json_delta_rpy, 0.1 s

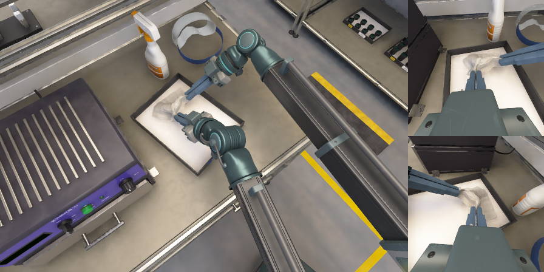R 901 -278 964, 38 69 -62, 88 -47 1, 2. L 872 -199 963, 77 -9 -63, -11 -99 0, 2. Camera 593 12 1628, 25 -29 -92, -76 -65 0

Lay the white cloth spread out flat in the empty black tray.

{"right": {"position": {"x": -13.4, "y": 0.5, "z": -4.1}, "rotation": {"roll": -1.3, "pitch": 0.5, "yaw": 0.9}, "grip": 0.00}, "left": {"position": {"x": -13.3, "y": -0.1, "z": -4.0}, "rotation": {"roll": 0.1, "pitch": 1.3, "yaw": 0.0}, "grip": 0.06}}
